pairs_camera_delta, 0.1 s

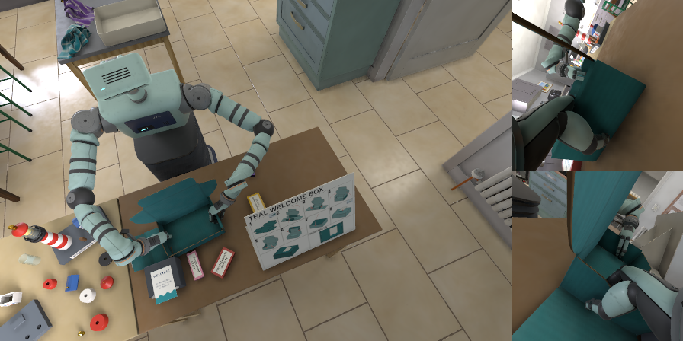R -381 280 1087, -2 23 97, 93 -36 11, 0, tips 15 33 104, 18 41 105, 4 43 104. L -163 209 1111, 3 73 68, 87 -35 34, 5, tips 12 -28 103, 18 -46 104, 4 -46 105. Base. Camera 1878, -4 -45 -89

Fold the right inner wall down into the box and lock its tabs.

R: position x=+0 y=+2 z=+4 rotation rx=+0.2 ry=-0.2 rz=+0.1 thumb thumb_x=+4 thumb_y=+36 thumb_z=-23 index index_x=-3 index_y=-24 index_z=-15 middle middle_x=+0 middle_y=-12 middle_z=-7 | L: position x=+1 y=+6 z=+10 rotation rx=-0.1 ry=+0.1 rz=+0.2 grip=-5 thumb thumb_x=+1 thumb_y=-7 thumb_z=-1 index index_x=+0 index_y=+2 index_z=-1 middle middle_x=+0 middle_y=+5 middle_z=-2 | base forward=+0 left=+0 turn_left=+0.0
